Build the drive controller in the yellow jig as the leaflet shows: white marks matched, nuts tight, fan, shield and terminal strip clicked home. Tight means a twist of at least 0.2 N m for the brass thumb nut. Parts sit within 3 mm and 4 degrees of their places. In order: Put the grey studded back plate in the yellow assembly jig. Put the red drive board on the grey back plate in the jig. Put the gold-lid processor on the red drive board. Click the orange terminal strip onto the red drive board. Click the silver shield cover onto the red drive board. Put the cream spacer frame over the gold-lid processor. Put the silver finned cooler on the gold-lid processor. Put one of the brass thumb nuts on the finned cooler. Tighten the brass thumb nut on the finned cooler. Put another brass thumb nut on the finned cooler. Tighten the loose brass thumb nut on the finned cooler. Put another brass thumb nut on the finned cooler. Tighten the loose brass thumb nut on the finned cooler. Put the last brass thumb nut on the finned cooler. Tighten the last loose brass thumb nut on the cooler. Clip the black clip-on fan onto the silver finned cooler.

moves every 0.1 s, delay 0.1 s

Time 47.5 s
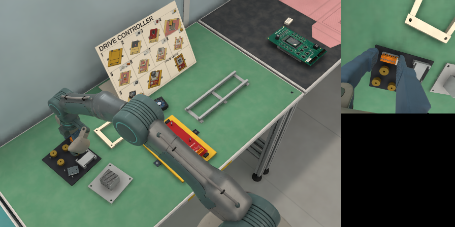C553 R416813449501600500577499436048e483703399

R501498500500500501460
R501499500500500501460
R501498500500500500460
R501498499500500500460
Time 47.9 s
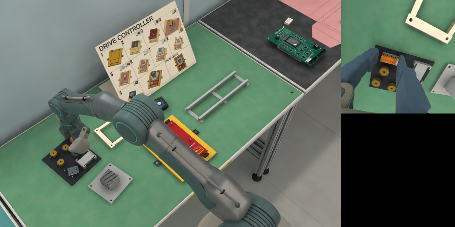C553 R416813449501600500577500436039e483703399

hold
hold
R502499500
hold
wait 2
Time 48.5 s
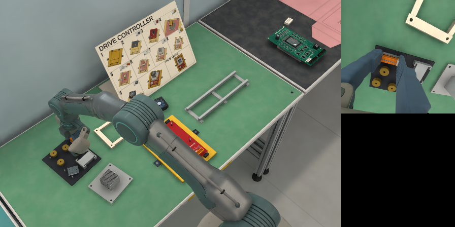C553 R416813449501600500577500436039e483703399

R502488499
R504478499500501500500
R513473498500505500500
R525476497500510500500
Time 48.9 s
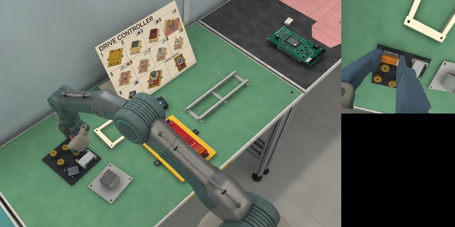C553 R418806449501600500575500434039e486697398

R540484496500516500500
R551494495500521500500
R556499494499524500500
R556499493499524500500
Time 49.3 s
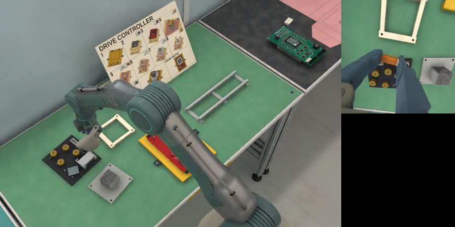C553 R438803447500600500552500415039e497683396

R556499494500524499500
R556499494500524499500
R556499493499524499500
R556499493499523500500
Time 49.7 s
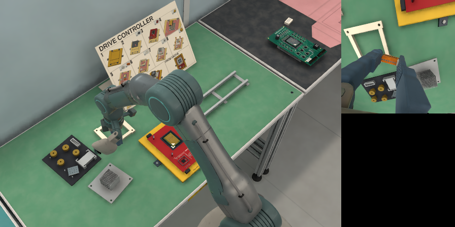C553 R462803444500600500518500402039e509672395

R556499494500523500500
R556499494500524499500
R556500494500524499500
R556500494500524499500
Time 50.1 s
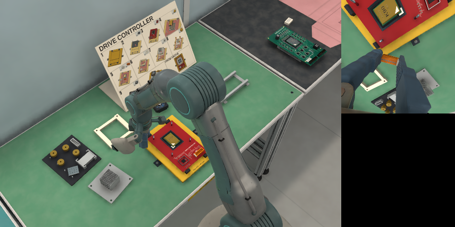C553 R486803441500600500483500402039e522664393

R556499493500524499500
R556499493500523499500
R556500493500523499500
R554500494500523499500
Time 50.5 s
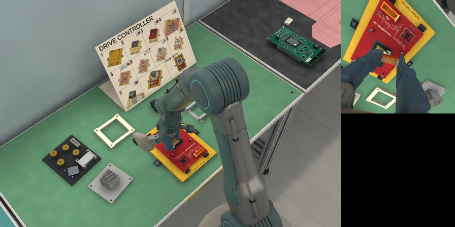C553 R510803438500600500449500414039e534659392

R548499495500521499500
R540499495500517499500
R528501497500511499500
R516502498500506499500
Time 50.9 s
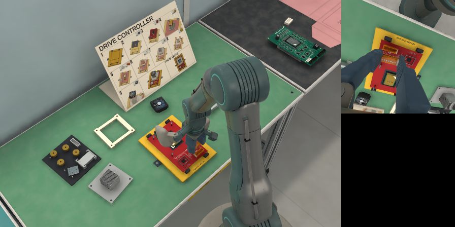C553 R527804437500600499429499430039e542657391

R507501499500503499500
hold
hold
hold
hold
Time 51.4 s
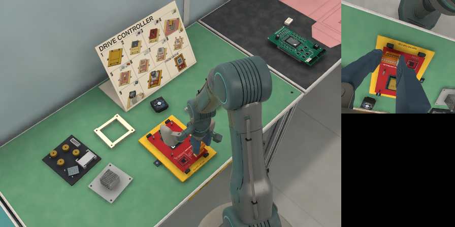C553 R529804436501600499427500432039e543657392

hold
R499499499
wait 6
R499504498501500500500
R499508497
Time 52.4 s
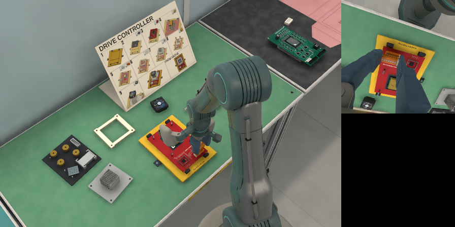C553 R528805437500600499427500432039e542658392

R499508497
R500506498500500501500
R500507498
R500509499
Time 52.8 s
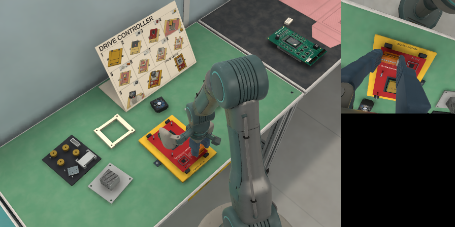C553 R528808436500600500427500432039e541659395

R500509499
R500510499
R500510499
hold
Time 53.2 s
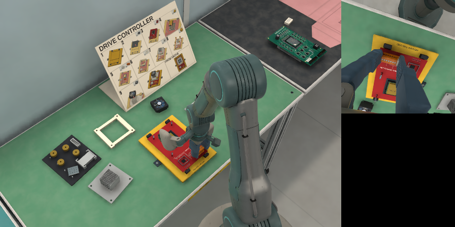C553 R528810436500600500427500432039e541660396

R500506499
R500501499
R500498499
R500495499
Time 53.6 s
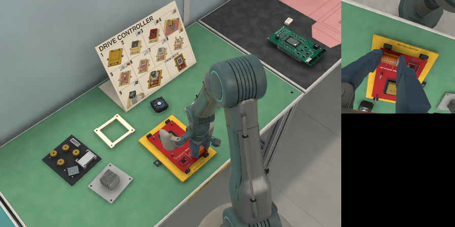C553 R528810436500600500427500432039e541660396

R500494499
hold
hold
hold
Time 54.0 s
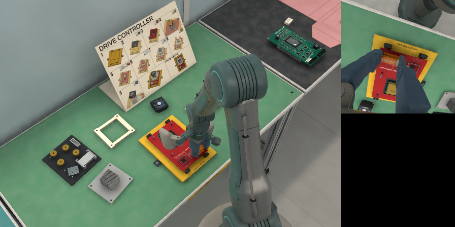C553 R528809436500600499427500432039e541659395

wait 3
R500500499
R500502499501500500510
R500502499501500500507
hold
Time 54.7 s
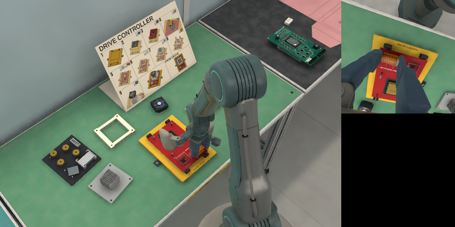C553 R528810436500600500427500432039e541660396

hold
hold
R500498498
R499498497
hold
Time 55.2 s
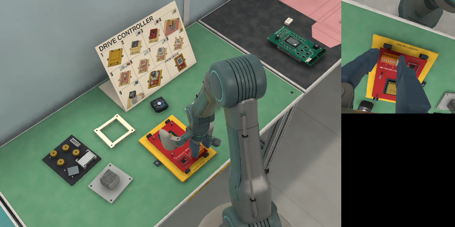C553 R528809436500600500427500432046e541660395

hold
hold
R500488499
R499477499
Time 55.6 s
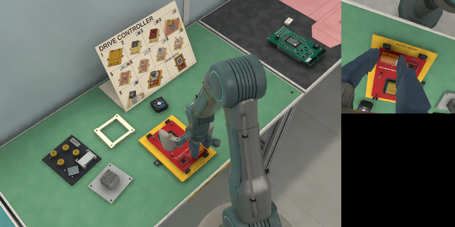C553 R527809435500600500427500432046e541659394

R497469498500498500500
R492467497499494500497
R475477495499482501500
R457490493499469501500
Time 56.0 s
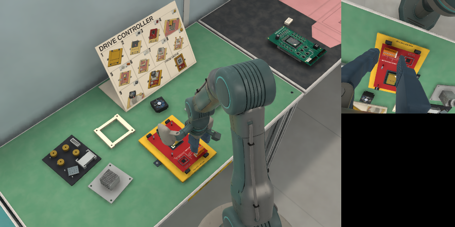C553 R525796435500600500432500427045e543654384

R446499492498462500500
R444502491498460501500
R444504490498460501500
R445504489498460501500
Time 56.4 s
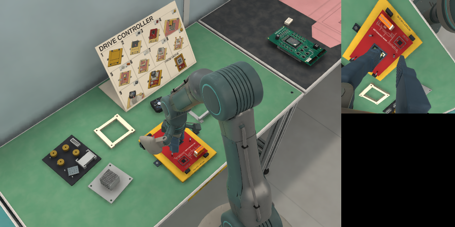C553 R502796432500600497481497402043e531657385

R444503490498460500500
R445503491497459500500
R445504491497459500500
R445504491498460500500
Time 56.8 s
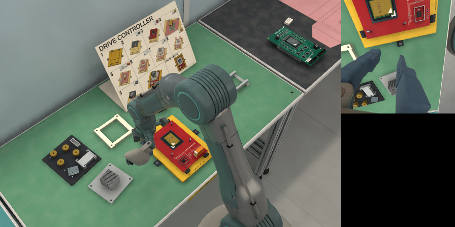C553 R479798428504600495540494409043e517663386

R445503491499460500500
R445503491499460499500
R446503491499460499500
R446503491499460499500
